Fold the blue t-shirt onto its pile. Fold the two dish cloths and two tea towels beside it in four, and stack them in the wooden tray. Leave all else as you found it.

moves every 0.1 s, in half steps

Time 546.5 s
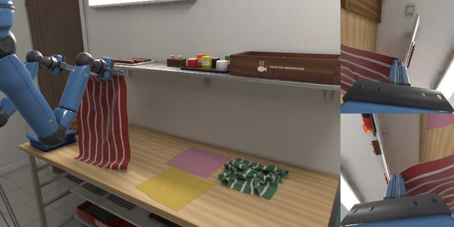C517 R440552585549536580483593469002e388591491 L367552630549536579519407530002e304591543

R527542543498500501500 L527542543
R527546544 L527546544498500501500
R527548544 L526548545
R527548544 L526548545
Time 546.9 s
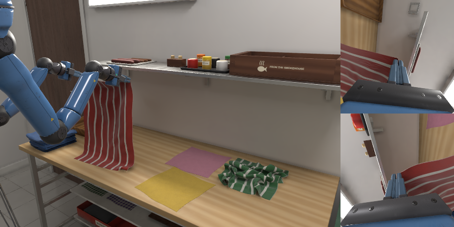C517 R447563597549537579482593468002e390589493 L374563641549537579520407531002e305590545

R527546543 L527546543
R526548541 L527548543
R526550541 L527550543
R527550543 L526550541
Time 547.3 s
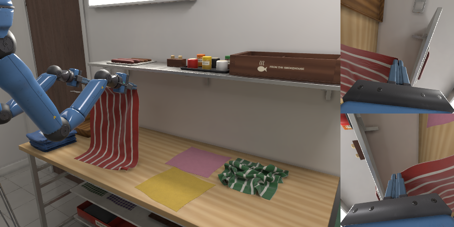C517 R453574606549536579482593468002e392588496 L381574651549537579520407531002e307588548

R527552543 L526552541
R527552543 L527552543
R526552541 L527550543
R526550541 L524550542
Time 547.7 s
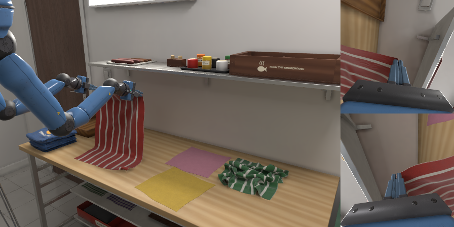C517 R459586616549536579482593468002e395584501 L387586661549537579520407531002e310585553

R526550541 L523550540
R525550539 L525550539
R525550539 L526550541
R526550541 L526550541
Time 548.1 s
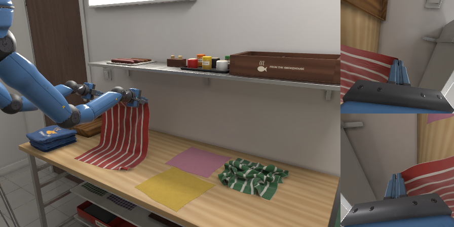C517 R465598625549536579482593468002e399578508 L392598670549536579520407531002e315579560

R526548541 L525550539
R522542534 L520544535
R518534527 L516534528
R512526519 L512524519
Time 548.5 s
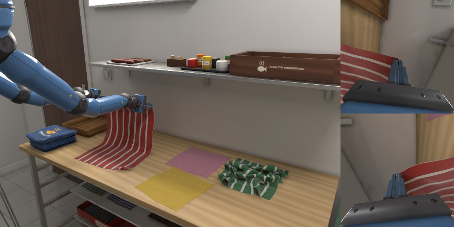C517 R470607633549536579482593468002e405568518 L397607678549536579520407530002e321569569

R506518512 L508516512
L505508504
hold
R499500498
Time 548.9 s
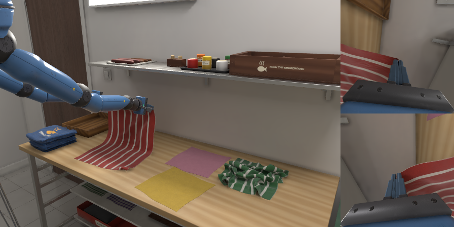C517 R471610635549536579482593468002e407562522 L398610680549537579520407531002e324563573

hold
hold
hold
hold
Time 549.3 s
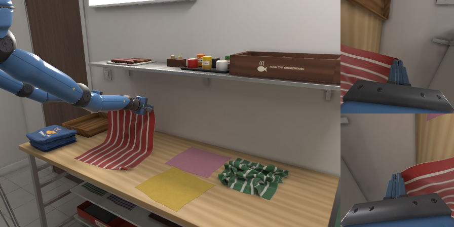C517 R471610635549536579482593468002e407562522 L398610680549537579520407531002e324563573

hold
hold
hold
hold
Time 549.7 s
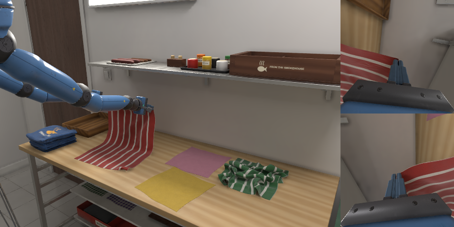C517 R471610635549536579482593468002e407562522 L398610680549537579520407531002e324563573

hold
B503500500
B509500500
B516500500
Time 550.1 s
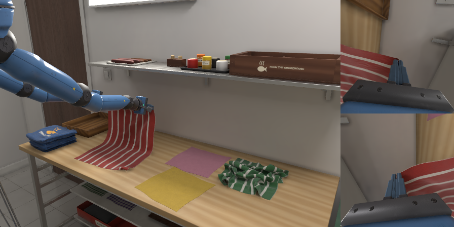C517 R471610635549536579482593468002e408562523 L399610680549536579520407530002e325563574

B520500500
B522500500
B522500500
B520501500
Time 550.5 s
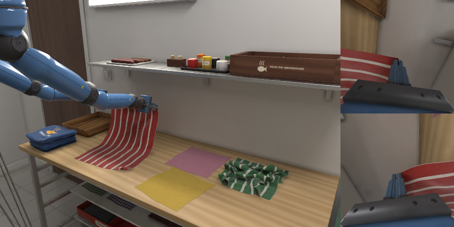C517 R476611644549537579482593468002e413562531 L404610688549537579520407531002e330563582

B515501499
R495492496500500500500 B509500499
hold
hold
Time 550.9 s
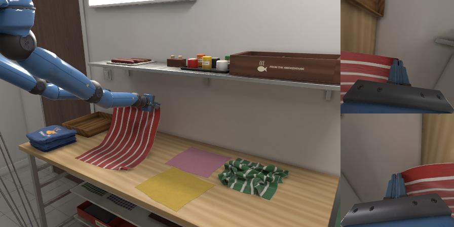C517 R480611649549537579482593468002e415562536 L407611694549537579520407531002e332563586

hold
hold
hold
hold
